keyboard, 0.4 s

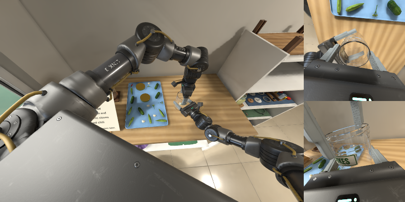R 201 579 438, -53 5 85, 85 0 53, 83. L 207 529 425, 1 100 0, 7 0 100, 88. Base. Head 26 53. Camera 719, 0 80 59, 100 0 0

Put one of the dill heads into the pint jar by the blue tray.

R> w1 l1 x13 L> a37 r48 w18 i4 l3 z20
